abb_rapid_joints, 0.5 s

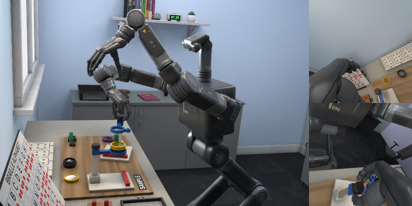R joints 107 33 -90 87 135 -85 -73, 434 -76 180, 0 0 -100, -63 78 0, 36, tips 15 21 125, 24 72 126, 7 72 126, -10 40 66, -21 39 59. L joints 118 18 -50 57 57 -109 27, 596 178 443, 0 0 -100, -100 0 0, 96, tips 15 12 123, 21 -106 124, 4 -106 125, -13 -107 122, -28 -104 102. Torso joints 226. Base. Camera 973 1408 669, -42 -87 -25, -91 41 7
T_ROB_R: MoveAbsJ [107.4,32.7,-89.9,87.4,134.8,-85.4,-73.0], vmax, fine, tool0;
T_ROB_R: g_MoveTo 36.0;
T_ROB_R: Set_thumb [14.8,21.3,124.5];
T_ROB_R: Set_index [24.1,72.5,125.6];
T_ROB_R: Set_middle [6.6,72.2,125.5];
T_ROB_R: Set_ring [-9.7,40.2,65.6];
T_ROB_R: Set_little [-21.4,39.2,59.4];
T_ROB_L: MoveAbsJ [117.5,18.3,-49.8,56.8,56.6,-109.0,27.4], vmax, fine, tool0;
T_ROB_L: g_MoveTo 96.0;
T_ROB_L: Set_thumb [15.1,12.0,123.1];
T_ROB_L: Set_index [21.1,-105.7,124.2];
T_ROB_L: Set_middle [4.0,-106.2,125.3];
T_ROB_L: Set_ring [-12.5,-106.9,121.5];
T_ROB_L: Set_little [-28.1,-104.4,102.2];
Set_torso [226.2];
Set_base [0.0,0.0,0.0];

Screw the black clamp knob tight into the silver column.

T_ROB_R: MoveAbsJ [105.9,21.1,-88.5,75.6,134.0,-107.7,-101.9], vmax, fine, tool0;
T_ROB_R: g_MoveTo 36.3;
T_ROB_R: Set_thumb [14.2,20.6,123.8];
T_ROB_R: Set_middle [6.6,72.1,125.5];
T_ROB_R: Set_ring [-9.7,40.2,65.8];
T_ROB_R: Set_little [-20.8,38.8,59.5];
T_ROB_L: MoveAbsJ [117.4,18.4,-49.8,57.0,56.6,-109.0,27.5], vmax, fine, tool0;
Set_base [-0.1,0.1,0.0];
